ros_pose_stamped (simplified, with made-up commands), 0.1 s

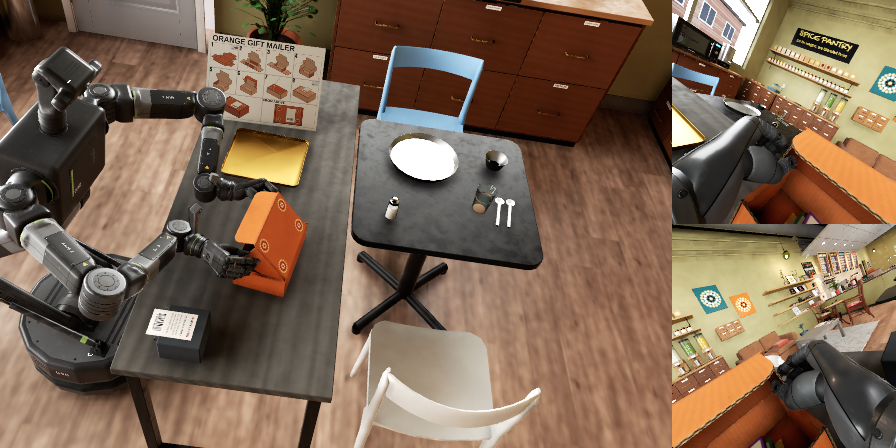R 636 -113 124, 90 33 -28, 41 -85 33, 0, tips 23 41 123, 24 58 127, 3 50 125, -12 49 120, -28 49 109. L 645 108 124, 88 -39 -28, -47 -82 -32, 0, tips 22 -42 123, 26 -62 128, 4 -53 124, -12 -54 120, -28 -50 109. Base. Camera 888 -1056 1385, -3 67 -74, 97 19 13
right_pose: {position: {x: 0.6362, y: -0.1126, z: 0.1241}, orientation: {x: 0.751, y: 0.274, z: 0.600, w: 0.001}}
right_gripper: {position: 0.0000}
right_thumb: {thumb_x: 0.0231, thumb_y: 0.0414, thumb_z: 0.1227}
right_index: {index_x: 0.0240, index_y: 0.0581, index_z: 0.1273}
right_middle: {middle_x: 0.0035, middle_y: 0.0501, middle_z: 0.1246}
right_ring: {ring_x: -0.0120, ring_y: 0.0490, ring_z: 0.1201}
right_little: {little_x: -0.0278, little_y: 0.0492, little_z: 0.1094}
left_pose: {position: {x: 0.6450, y: 0.1078, z: 0.1243}, orientation: {x: 0.744, y: -0.296, z: 0.598, w: 0.025}}
left_gripper: {position: 0.0001}
left_thumb: {thumb_x: 0.0223, thumb_y: -0.0424, thumb_z: 0.1233}
left_index: {index_x: 0.0260, index_y: -0.0619, index_z: 0.1280}
left_middle: {middle_x: 0.0041, middle_y: -0.0530, middle_z: 0.1244}
left_ring: {ring_x: -0.0121, ring_y: -0.0537, ring_z: 0.1202}
left_little: {little_x: -0.0275, little_y: -0.0503, little_z: 0.1095}
base: {forward: 0.0000, left: 0.0000, turn_left: 0.000}

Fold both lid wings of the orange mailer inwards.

right_pose: {position: {x: 0.6375, y: -0.1094, z: 0.1204}, orientation: {x: 0.754, y: 0.277, z: 0.595, w: -0.007}}
right_thumb: {thumb_x: 0.0161, thumb_y: 0.0524, thumb_z: 0.1187}
right_index: {index_x: 0.0200, index_y: 0.0421, index_z: 0.1213}
right_middle: {middle_x: 0.0040, middle_y: 0.0487, middle_z: 0.1232}
right_ring: {ring_x: -0.0120, ring_y: 0.0500, ring_z: 0.1211}
right_little: {little_x: -0.0277, little_y: 0.0492, little_z: 0.1094}
left_pose: {position: {x: 0.6474, y: 0.1063, z: 0.1225}, orientation: {x: 0.752, y: -0.297, z: 0.588, w: 0.028}}
left_gripper: {position: 0.0029}
left_thumb: {thumb_x: 0.0223, thumb_y: -0.0394, thumb_z: 0.1233}
left_index: {index_x: 0.0270, index_y: -0.0629, index_z: 0.1270}
left_middle: {middle_x: 0.0041, middle_y: -0.0540, middle_z: 0.1234}
left_ring: {ring_x: -0.0121, ring_y: -0.0567, ring_z: 0.1202}
left_little: {little_x: -0.0275, little_y: -0.0533, little_z: 0.1095}
base: {forward: 0.0000, left: 0.0001, turn_left: 0.000}
